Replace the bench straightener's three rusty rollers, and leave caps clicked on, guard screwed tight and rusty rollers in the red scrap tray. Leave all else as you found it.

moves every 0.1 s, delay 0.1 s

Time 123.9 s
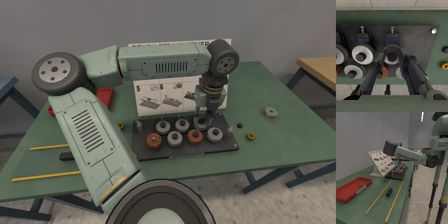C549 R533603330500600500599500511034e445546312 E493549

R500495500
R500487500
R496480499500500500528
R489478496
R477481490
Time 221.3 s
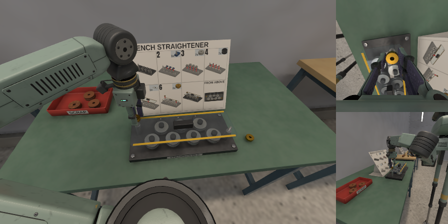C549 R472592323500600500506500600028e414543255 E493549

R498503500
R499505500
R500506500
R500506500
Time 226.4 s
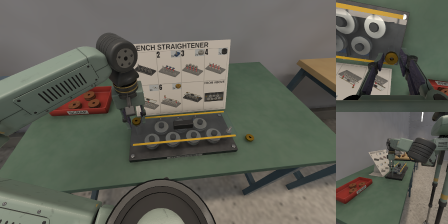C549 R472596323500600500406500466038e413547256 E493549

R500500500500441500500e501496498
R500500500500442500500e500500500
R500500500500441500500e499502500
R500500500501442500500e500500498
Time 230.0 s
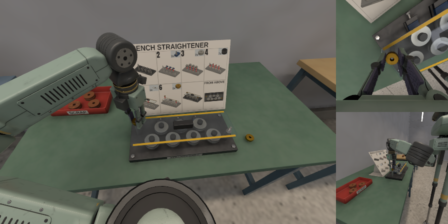C549 R472596324500600500585500448028e411552258 E493549

R498500498500559501500e500498498
R498500498499559501500e500498499
R498500499499559501500e500499500
R498500499500558501500e501496498
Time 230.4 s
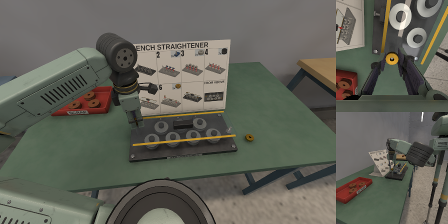C549 R472597324500600500508500400028e411552258 E493549

R498500499500559501500e500499499
R498500499500559501500e500498499
R498500500500559501500e501498500
R498500500500558501500e500500500
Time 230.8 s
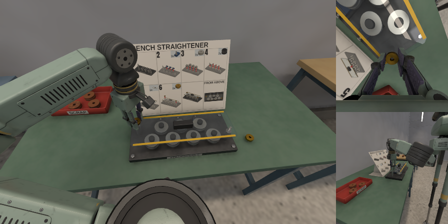C549 R472597323501600500439500421028e411552258 E493549

R498500500500559501500e500501500
R498500500500559501500e499503501
R498500500500559500500
R499500501500555500500
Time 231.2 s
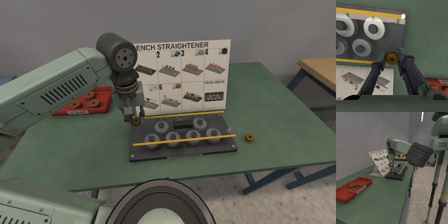C549 R472597323500600500400500501028e411555259 E493549

R499500501500536500500e498514507
R499500501501514500500
hold
hold
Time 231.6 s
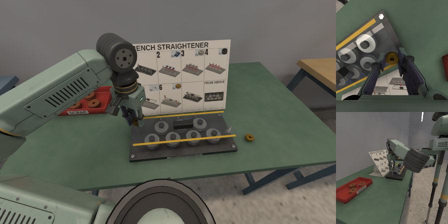C549 R472597323500600500410500543028e410559261 E493549

R500500501500499501510
R500500501500495501500
R499500501500476500500
R499500500501455500500
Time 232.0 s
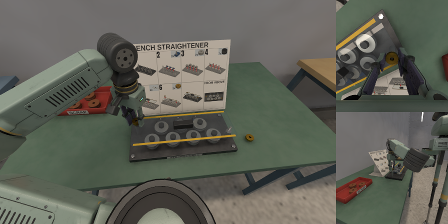C549 R472597324500600500408500538035e411557261 E493549

R500500499501443500500
R501500499500441500500e507470487
R500500500500441499500
R499500500500440500500e506479491
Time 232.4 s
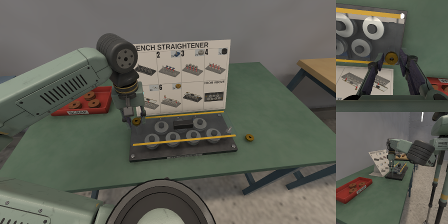C549 R472597323499600500408499461038e413545255 E493549

R500500500500442500500e504488495
R500500500500442500500e501498499
R500500500501442500500e500499498
R500500500501440500500e500500499
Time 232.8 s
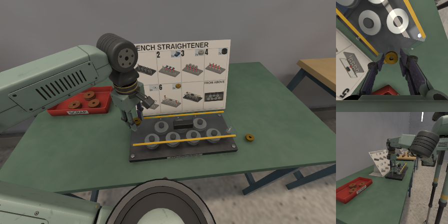C549 R471597323500600499456499410038e414542254 E493549

R500500500500440500500e499500499
R500500500500441500500e499502500
R500500500500442500500e499502500
R500500500500442500500e499502500
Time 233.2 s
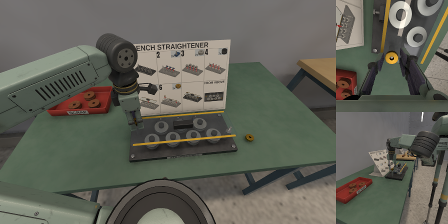C549 R471597323500600500539500408038e414543254 E493549

R500500500500442500500e501497499
R500500500500441500500e500500500
R500500500500441500500e500498498
R500500500501442500500e500500499
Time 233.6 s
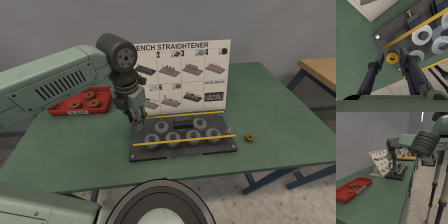C549 R471597323500600500594500466038e414543254 E493549

R500500500500441500500e499504501
R500500500500441500500e500502501
R500500500500442500500e500500500
R500499500500441500500e500499500
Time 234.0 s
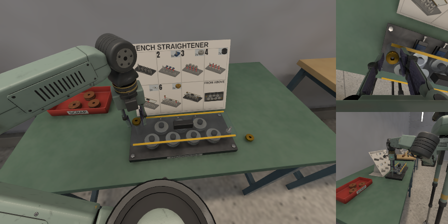C549 R472597323500600500589500546038e414543254 E493549

R500500500500441500500e501497499
R500500500500440500500e501499500
R500500500500442500500e501497499
R500500500500446500480e500500501
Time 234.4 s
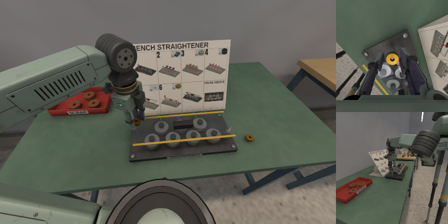C549 R471597323500600500525500597038e414542254 E493549

R500500500500465500500
R501500500500490500500e499504502
R500500500500521500500
R500500500500545500500
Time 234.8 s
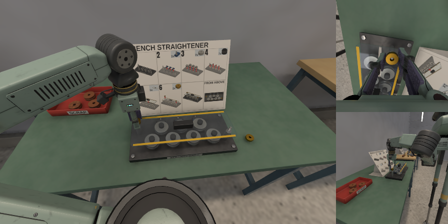C549 R472597324500600500475500597029e414542254 E493549

R500500500500557500500
R500500500500559500500e495520509
R500500499500559500500e497513505
R500500499500559500500e500501501
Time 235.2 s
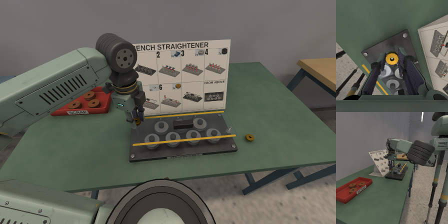C549 R472597324500600500544500590028e412551257 E493549

R500500499500560500500e501500501
R500500499500560500500e501499500
R500500499499559500500e500498499
R500500499499560500500e499500500
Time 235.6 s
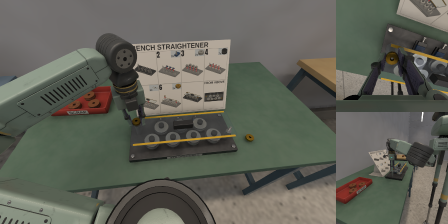C549 R472597324500600500596500528028e411552258 E493549

R499500498500560500500e501497498
R499500498500560500500e501500500
R499500498500560501500e501498500
R499500498499560501500e501497500
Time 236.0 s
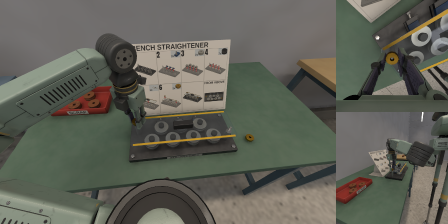C549 R472597324501600501586500448028e411552258 E493549

R499499499499559501500e500499501
R499499499500559501500e501497499
R499499499500560501500e500499500
R498499499500559501500e500498499
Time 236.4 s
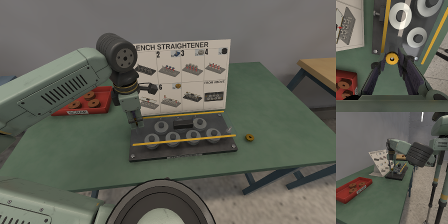C549 R472597324500600500518500402028e411552258 E493549

R498499499500558500500e499503500
R498499499500559500500e500501500
R498499499500559501500e501498499
R499499499500559501500e500500500
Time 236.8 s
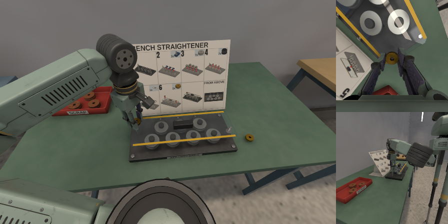C549 R472597323500600500431500427028e411553258 E493549

R499499500500559501500e501497500
R499499500500558500500e500499500
R499499500500558500500e500498499
R499499500500556501500e498506502
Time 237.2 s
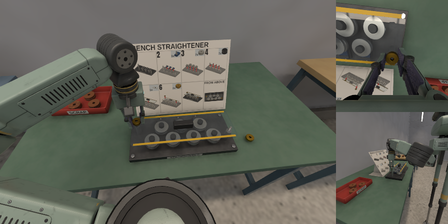C549 R472597324500600500400500491028e411553258 E493549

R499499500500536500500
R499499500500514500500
hold
hold
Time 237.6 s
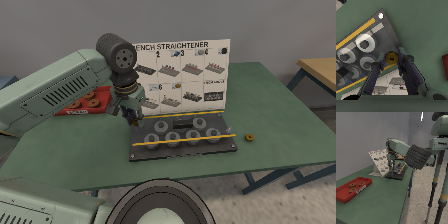C549 R472597323500600500410500543028e411555259 E493549

R499499500500499500510
R499499500500495500500
R499499500500477500500
R500500500500458500500e505477490
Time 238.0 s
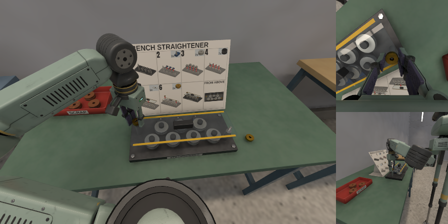C549 R471597324500600500408500538037e411554259 E493549

R501500500500447500500
R500500500500445500500
R500500500500444500500e506481492
R500500500500445500500e503490495
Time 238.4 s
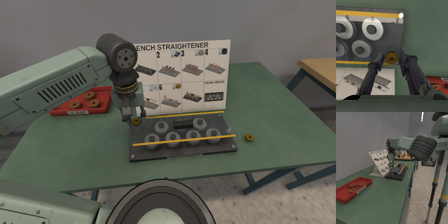C549 R472597324500600500406500467038e414543254 E493549

R500500500500445500500e500500499
R500500500500445500500e499501499
R500500500501445500500e499502500
R500499500500445500500e499502500
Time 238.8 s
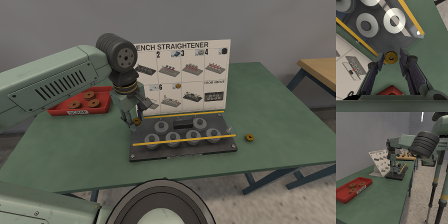C549 R472597323500600500447500415038e414543254 E493549

R500500500500445500500e500500500
R500500500500444500500e499503501
R500500500500446500500e500500500
R500500500500446500500e500501500
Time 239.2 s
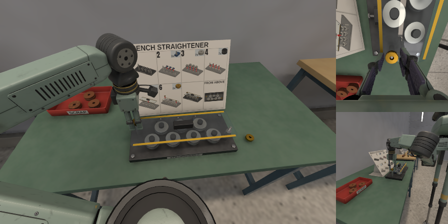C549 R471597323500600500523500403038e414543254 E493549

R500500500500446500500e502495498
R500500500500444500500e501497499
R500500500500444500500e500500500
R500500500500445500500e500500500
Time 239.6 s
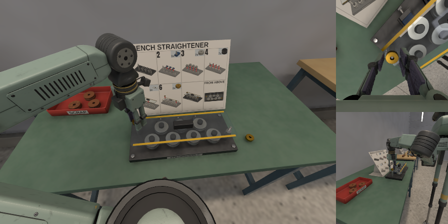C549 R471597323500600500589500455038e414543254 E493549

R500500500500446500500e499503501
R500500500500446500500e500500500
R500500500500445500500e500500500
R500500500500445501500e500500500
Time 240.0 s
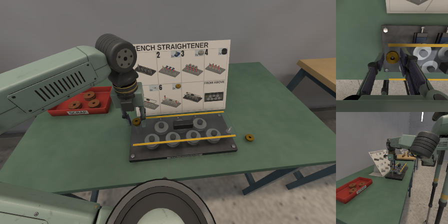C549 R472597324501600500598499520038e414543254 E493549

R500500500500445500500e501499500
R500500500500444500500e499503501
R500499500500446500500e500499500
R500500500500445500500e500501501
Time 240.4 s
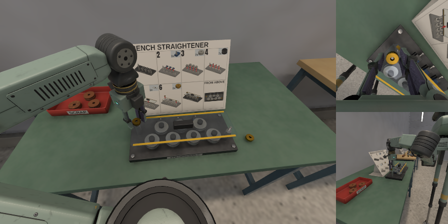C549 R471597324500600500556500583038e414543254 E493549

R500500500500445500500e504490496
R500500500500449500480e501497499
R500500500500467500500e499502501
R500500500500492500500
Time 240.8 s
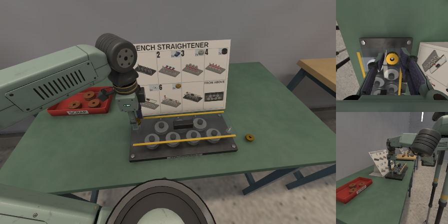C549 R471597324500600500476500597033e414542254 E493549

R500500500500521500500
R500500500500545500500e492525510
R500500500500557500500
R500500500500559500500e495520509
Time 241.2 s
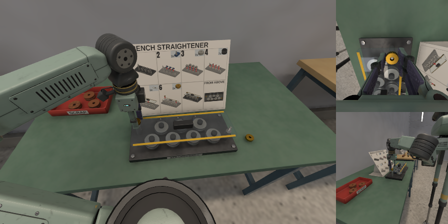C549 R471597324500600500502500600028e413547255 E493549

R500500499500558500500e498511504
R500500499500560500500e500501500
R500500499500560500500e500501500
R500500499500559500500e500499499
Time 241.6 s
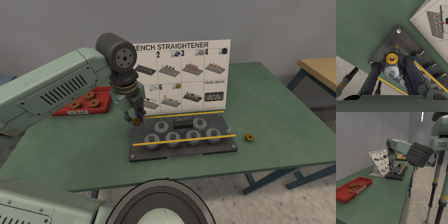C549 R472597324500600500576500565028e411552258 E493549

R500500499499560500500e500498499
R500500498499558500500e500500500
R500500498499560500500e500498499
R499500498500559500500e501499500
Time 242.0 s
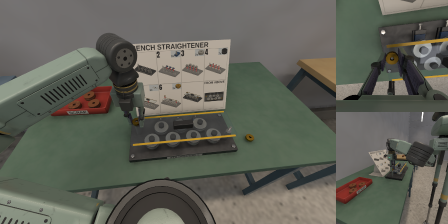C549 R472597324500600500599500488028e411552258 E493549

R499500498500559500500e501498499
R499500498500559501500e501498499
R499500498499558501500e500500501
R499500498500560501500e501497499
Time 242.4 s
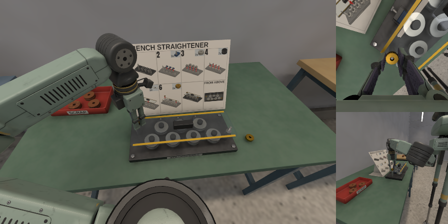C549 R472597324501600500558500419028e411552258 E493549

R498500499500560501500e501498500
R498500499500559501500e501497499
R498500499500560501500e500503502
R498499499500558501500e500501501
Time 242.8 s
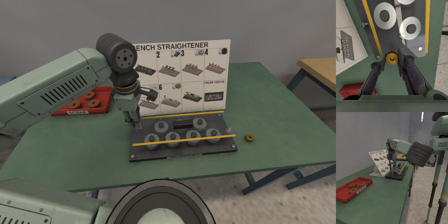C549 R472597324501600500468500405028e411552258 E493549

R498499499500559501500e501498500
R498499500500559501500e500499500
R498499500500559501500e501497500
R498499500500559501500e500499500
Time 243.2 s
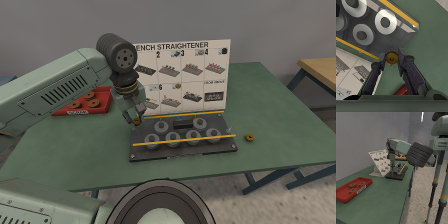C549 R472597323500600500413500451028e411553258 E493549

R499499500500559500500e500497498
R499499500500556500500
R499499500500536500500
hold
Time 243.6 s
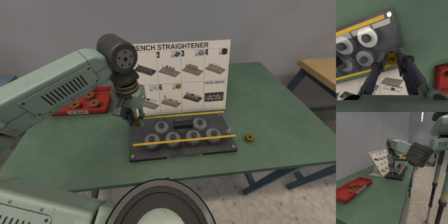C549 R472597323500600500404500529028e411554259 E493549

R499499500500502500500
hold
R499499500500500500510
hold
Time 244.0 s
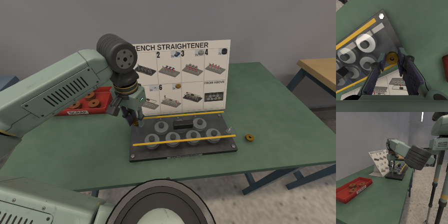C549 R472597323500600500409500541028e411556260 E493549

R499499500500495500500e501494497
R500500500500476500500e503484493
R500500500500455500500
R501500500500445500500
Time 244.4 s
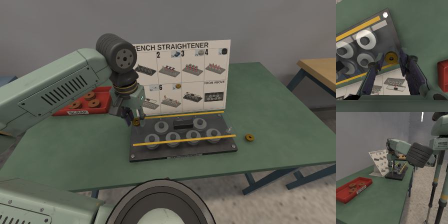C549 R471597323500600500402500521038e411553258 E493549

R500500500501442500500
R500500500500442500500e506483493
R500500500500441500500e504490496
R500500500500441500500e501498499
